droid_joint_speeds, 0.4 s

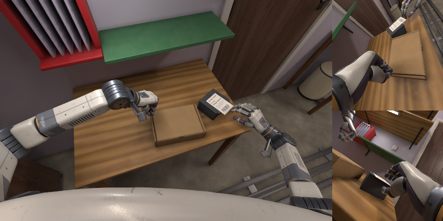R joints 8 27 0 53 138 -71 -119, 539 -303 82, 59 64 -50, 34 36 87, 30, tips 15 25 125, 21 70 125, 4 71 125, -12 70 122, -27 72 109. L joints 38 42 -61 113 43 -59 17, 482 90 151, 0 0 -100, -71 70 0, 0, tips 14 -40 124, 22 -49 125, 4 -50 125, -13 -51 122, -27 -53 109. Torso joints 773. Base. Head 3 57. Camera 120 4 731, 55 3 -84, 6 -100 0

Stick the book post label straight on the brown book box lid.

[0.15, -0.11, -0.06, -0.09, -0.08, 0.07, -0.02, 0.82, 0.000, 0.013, 0.000, 0.000, -0.011, 0.000, 0.000, -0.012, 0.000, 0.000, -0.018, -0.002, 0.000, -0.015, 0.000, 0.00, 0.00, 0.00, 0.01, -0.01, -0.01, 0.01, 1.00, 0.000, 0.000, 0.000, 0.000, 0.000, 0.000, 0.000, 0.000, 0.000, 0.000, 0.000, 0.000, 0.000, 0.000, 0.000, 0.000, 0.000, 0.000, 0.000, 0.00, 0.00]
